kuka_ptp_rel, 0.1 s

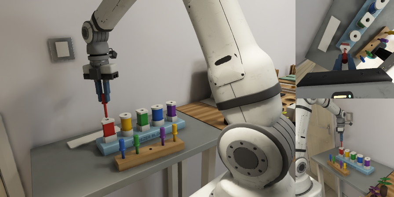R joints -10 18 101 0 61 64, 554 90 201, 0 0 -100, -81 -59 0, 16. Torso joints 453. Base. Camera -94 346 409, 79 -54 -31, -58 -81 -6

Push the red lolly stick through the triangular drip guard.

PTP_REL {A1 -0.01, A2 0.36, A3 0.52, A4 0.00, A5 -0.88, A6 0.01}
GRIP(8.9)
